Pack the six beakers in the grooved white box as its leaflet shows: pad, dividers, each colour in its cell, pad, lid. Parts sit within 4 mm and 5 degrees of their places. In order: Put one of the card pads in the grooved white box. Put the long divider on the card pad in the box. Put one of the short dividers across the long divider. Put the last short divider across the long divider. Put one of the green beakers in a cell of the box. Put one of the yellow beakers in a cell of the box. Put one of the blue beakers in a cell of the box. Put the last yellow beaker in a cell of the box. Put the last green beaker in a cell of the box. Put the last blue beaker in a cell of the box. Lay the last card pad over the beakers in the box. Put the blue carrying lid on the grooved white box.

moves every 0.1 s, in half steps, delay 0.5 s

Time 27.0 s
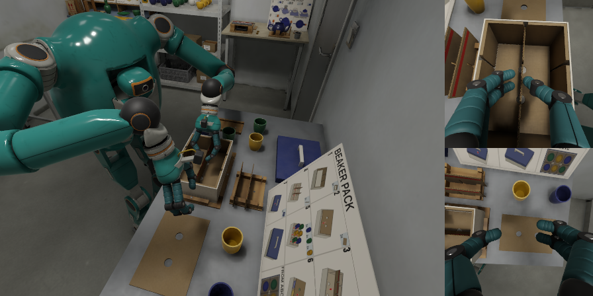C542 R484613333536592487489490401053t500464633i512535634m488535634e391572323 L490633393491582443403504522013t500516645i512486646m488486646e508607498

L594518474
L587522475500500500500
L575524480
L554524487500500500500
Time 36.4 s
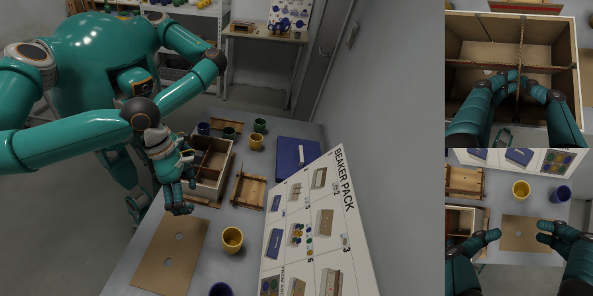C542 R484613333536592487489490401053t500464633i512535634m488535634e391572323 L477643386557582490479503402000t500508645i512493647m488493646e495574443

Lt500501500i500498500m500498500
Lt500503500i500497500m500497500
Lt500504500i500496500m500496500
Lt500505500i500495500m500495500
Lt500504500
hold
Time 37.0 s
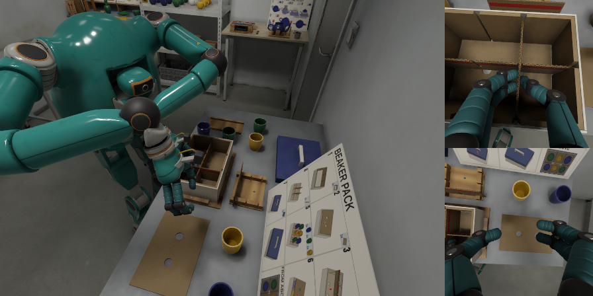C542 R484613333536592487489490401053t500464633i512535634m488535634e391572323 L477644386557582490479503402001t500509646i512491647m488492647e495574443

hold
hold
hold
hold
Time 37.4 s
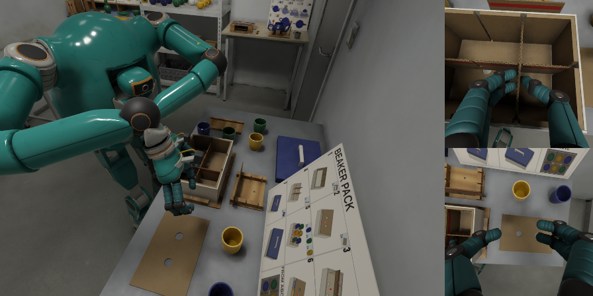C542 R484613333536592487489490401053t500464633i512535634m488535634e391572323 L477644386557582490479503402010t500514646i512487647m488487647e495574443

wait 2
L500488500
L500468500
L500452500502506501500
L504450502503514504500
L511456506505524507500
L518462509506532510500
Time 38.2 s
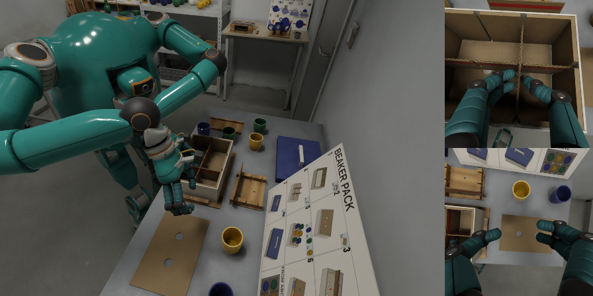C542 R484614333536592487489490401053t500464633i512535634m488535634e391572323 L477643386557582490479503402012t500515646i512486647m488486647e495573443

L524468510506534510500
L531476509506536510500
L537484508504538509500
L540492505503536508500
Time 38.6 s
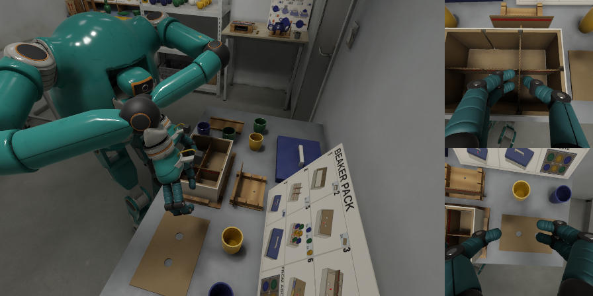C542 R484613333536592487489490401053t500464633i512535634m488535634e391572323 L478633386553584486468504405012t500515646i512486647m488486647e499566446

L540498501503536508500
L541502499501538507500
L542504497500538504500
L542506497500538504500
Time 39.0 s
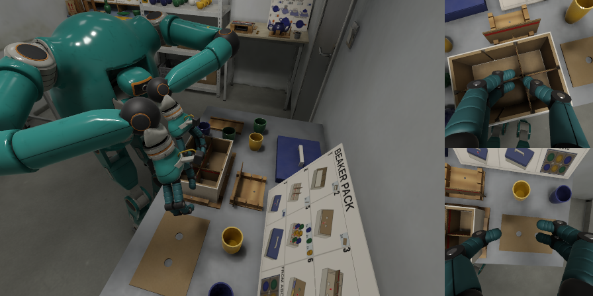C542 R484613333536592487489490401053t500464633i512535634m488535634e391572323 L484627388542588477444505418012t500515646i512486647m488486647e508560458

L541506494498538504500
L541508494496538503500
L541508494496538503500
L543508495496538503500
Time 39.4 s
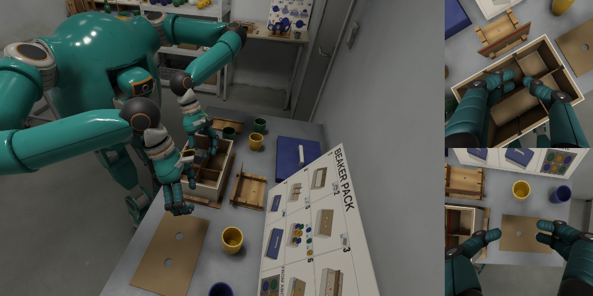C542 R484613333536592487489490401053t500464633i512535634m488535634e391572323 L493627388530590468423503437012t500515646i512486647m488486647e514560470

L541508494495538502500
L539508493493538501500
L541510494491538500500
L541510494489538499500
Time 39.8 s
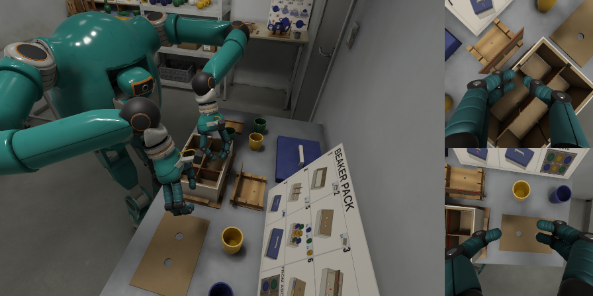C542 R484613333536592487489490401053t500464633i512535634m488535634e391572323 L502629386517590459408500461012t500515646i512486647m488486647e517561479

L541512494489536499500
L539516493488536496500
L532520494488534496500
L524520497490530497500
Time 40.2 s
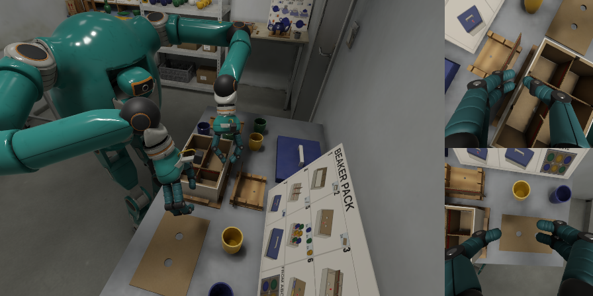C542 R484613333536592487489490401053t500464633i512535634m488535634e391572323 L510631384503588452401498489012t500515646i512486647m488486647e518564485

L514516498492520498500
L504508500496510498500
hold
L500500500
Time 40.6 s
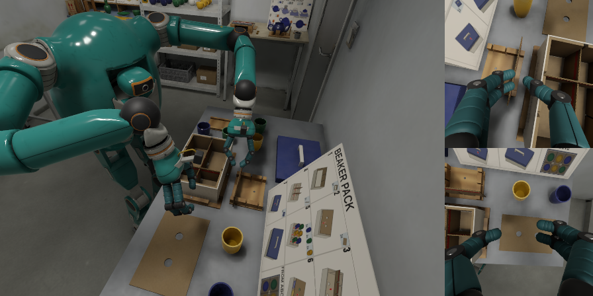C542 R484613333536592487489490401053t500464633i512535634m488535634e391572323 L518634383491584446401499515012t500515646i512486647m488486647e518570488

hold
hold
hold
L499512497
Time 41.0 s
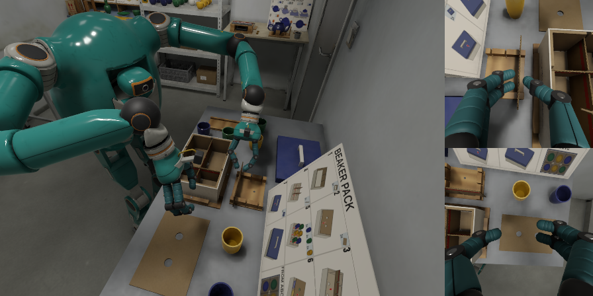C542 R484613333536592487489490401053t500464633i512535634m488535634e391572323 L520636383486582444403501525012t500515646i512486647m488486647e518574488

L500526496
L499538497
L500538500
L500532500
L500524500
L500512500
